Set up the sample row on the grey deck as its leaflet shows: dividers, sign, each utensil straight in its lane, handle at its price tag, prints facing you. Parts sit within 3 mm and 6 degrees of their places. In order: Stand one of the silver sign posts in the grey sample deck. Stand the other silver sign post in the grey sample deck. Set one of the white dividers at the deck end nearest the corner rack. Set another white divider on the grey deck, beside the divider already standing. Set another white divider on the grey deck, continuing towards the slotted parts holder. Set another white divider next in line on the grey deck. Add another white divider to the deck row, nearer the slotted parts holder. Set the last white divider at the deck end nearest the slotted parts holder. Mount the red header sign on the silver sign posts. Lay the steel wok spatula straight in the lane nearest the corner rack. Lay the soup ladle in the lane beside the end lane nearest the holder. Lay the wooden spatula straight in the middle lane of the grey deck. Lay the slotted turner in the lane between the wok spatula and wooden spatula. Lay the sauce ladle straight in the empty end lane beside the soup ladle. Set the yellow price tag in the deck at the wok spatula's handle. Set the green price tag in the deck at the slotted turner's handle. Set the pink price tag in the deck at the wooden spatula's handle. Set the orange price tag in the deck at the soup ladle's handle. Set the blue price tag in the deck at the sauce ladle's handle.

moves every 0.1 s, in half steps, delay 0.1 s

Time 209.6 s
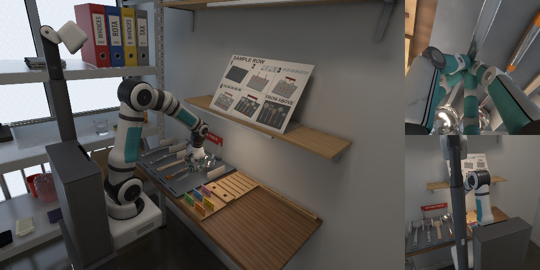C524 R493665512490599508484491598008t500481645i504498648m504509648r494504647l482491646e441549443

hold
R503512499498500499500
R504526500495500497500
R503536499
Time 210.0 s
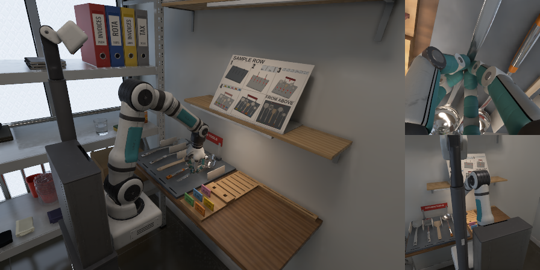C524 R493667512491599507484492598008t500481645i504498648m504509648r494504647l482491646e442549443

R501540498
R499538497
R499532497
R499524497501500498500
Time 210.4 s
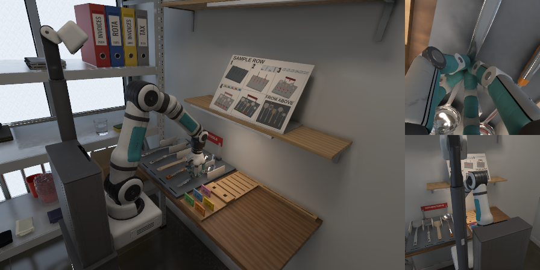C524 R493676512491599505484493598008t500481645i504498648m504509648r494504647l482491646e445551448

R499518497i487505492r509491492
Rt500502498i495503495m497493494r505497495l505505497
Rt500496500i510498498m505504497r496509498l497502499
Rt500492501i520494499m510511499r490517500l492501501
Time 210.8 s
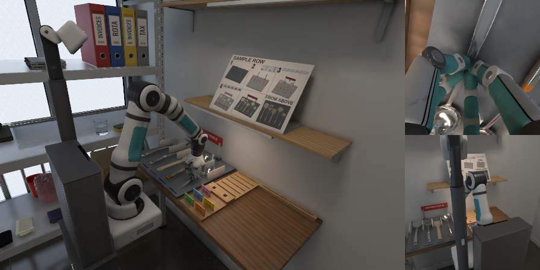C524 R494678512492600506484493598009t500482645i505498648m505510647r494504646l483491645e447551449

R499504497t500491502i523493501m510511500r490518501l491500502
Rt500492503i517494500r493512502l491500503
Rt500497501i508497500l494500502
Rt500500501i501499499l499500500
